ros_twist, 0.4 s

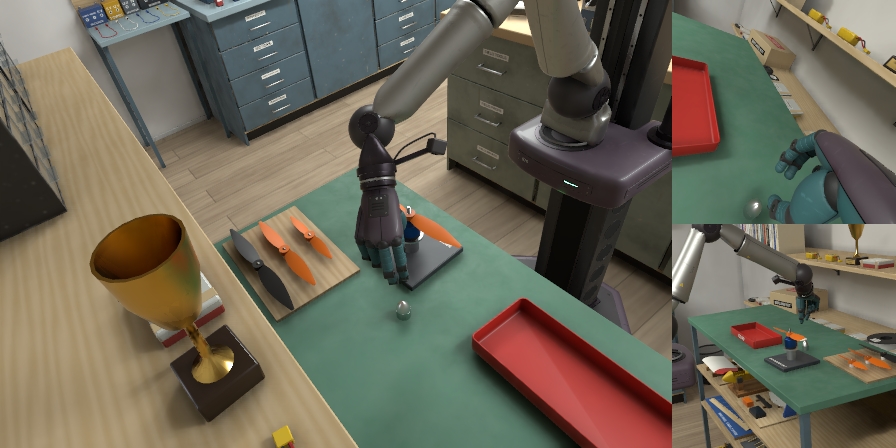R 606 87 128, -4 17 -98, 67 74 10, 26, tips 16 28 123, 23 69 125, 6 69 124, -10 40 65, -22 39 59. Camera 904 517 711, -31 -68 -67, -83 53 -15

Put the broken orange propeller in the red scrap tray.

twist: {linear: {x: -0.128, y: -0.137, z: 0.041}, angular: {x: 0.43, y: 0.37, z: -0.85}}
gripper: {position: 0.031}
thumb: {thumb_x: -0.003, thumb_y: -0.014, thumb_z: 0.003}
index: {index_x: 0.002, index_y: 0.004, index_z: 0.002}
middle: {middle_x: 0.000, middle_y: 0.004, middle_z: 0.002}
ring: {ring_x: 0.000, ring_y: 0.000, ring_z: 0.000}
little: {little_x: 0.002, little_y: -0.001, little_z: 0.002}
